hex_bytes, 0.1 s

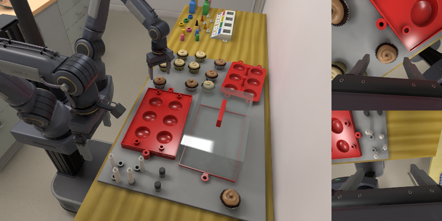R -187 536 405, 0 100 0, -26 0 -97, 110. L -27 710 922, -1 100 0, -87 0 -49, 79. Base. Camera 800, 0 72 69, 100 0 0

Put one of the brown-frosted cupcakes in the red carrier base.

80080080080080080000080380582A800800800482800800800
